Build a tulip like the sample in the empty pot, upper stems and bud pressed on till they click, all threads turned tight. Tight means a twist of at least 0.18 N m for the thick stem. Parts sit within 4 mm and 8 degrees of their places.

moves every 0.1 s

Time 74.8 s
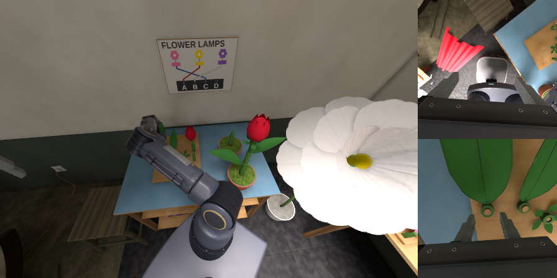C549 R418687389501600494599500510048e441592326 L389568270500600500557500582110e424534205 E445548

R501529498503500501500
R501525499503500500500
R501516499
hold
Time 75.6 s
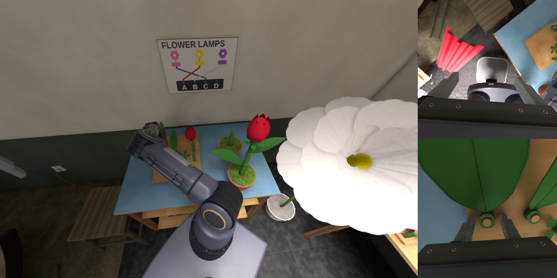C549 R418696389500600497599501510046e440597326 L389568270500600500557500582110e424534204 E445548

R500499499
hold
hold
hold
R501499499502500500500
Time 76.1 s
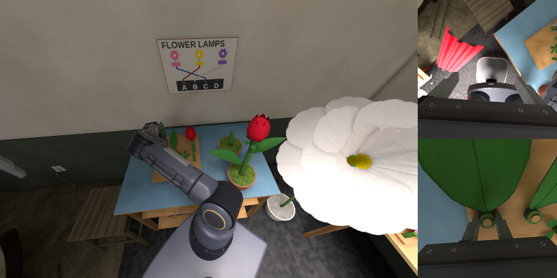C549 R418696389500600497599500510030e440597326 L389568270500600500557500582110e424534204 E445548

R501498499503500500500
R501494499
R501489499501500500500
R500482499e499492495
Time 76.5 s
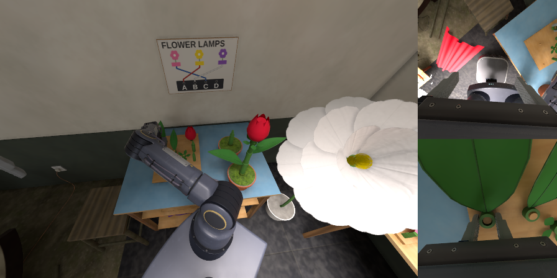C549 R418693389500600500599500510030e440595325 L389568270500600500557500582110e424534204 E445548

R500479499e499491494
R501484499
hold
hold
R500499500
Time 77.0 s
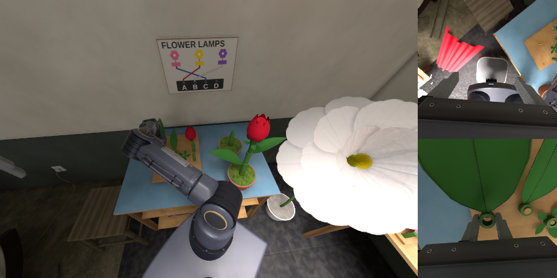C549 R418688389500600500599500510030e440592323 L389568270500600500557500582110e424534205 E445548

R501497500500499500500
R506488500500495500500
R513477499500491500500
R525468499501486500500
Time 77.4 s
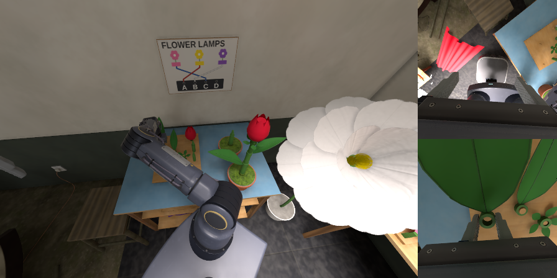C549 R420684389500600500599500517030e441588323 L389568270500600500557500582110e424534204 E445548

R536464500500483500500
R544465501500481500500
R546468501500481500500e521466500
R547470500500481500500e522469500
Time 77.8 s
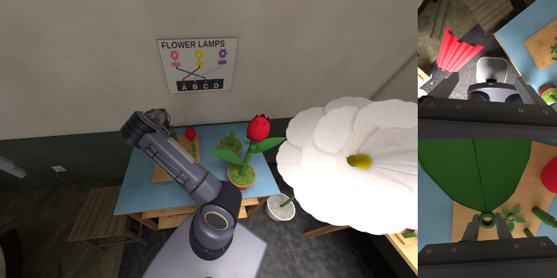C549 R437670389499600501591500542030e449572322 L389568270500600500557500582110e424534205 E445548

R549471500500481499500
R549472501500481499500
R551472501500481500500
R552474501500481500500
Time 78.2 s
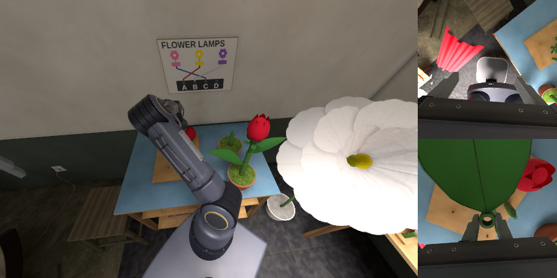C549 R457658390499600500576500565030e461558323 L388568270500600500557500582110e424534205 E445548

R550476500500481499500
R550476500500481499500e530480501
R551476501500481500500e531482501
R552477501500480500500
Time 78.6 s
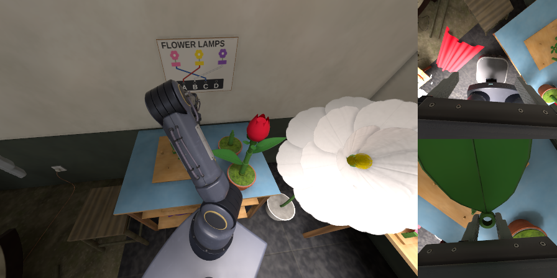C549 R478649390499600500555500583030e475549323 L388568270500600500557500582110e424534205 E445548

R551478500500481500500
R552479500500481499500
R553480501500481499500
R552482501500481500500
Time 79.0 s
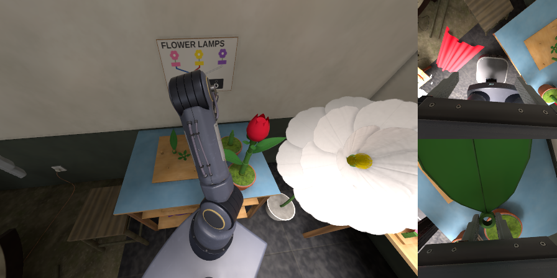C549 R500640391500600500530500595030e490543323 L388568270500600500557500582110e424534205 E445548

R553482500500481500500e529494501
R555484500501480500500e526497502
R553488500501481500500
R549496501500483500500
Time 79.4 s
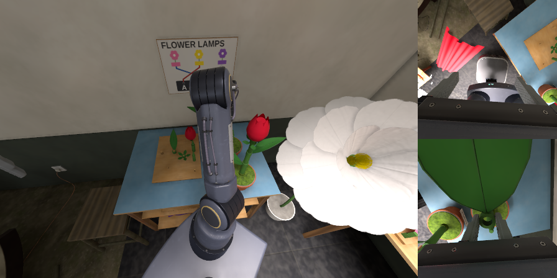C549 R522634391499600500503500600030e502541324 L388568270500600500557500582110e424534205 E445548

R542503501500485500500
R527512500500489499500
R511516499501494499500
R502512498
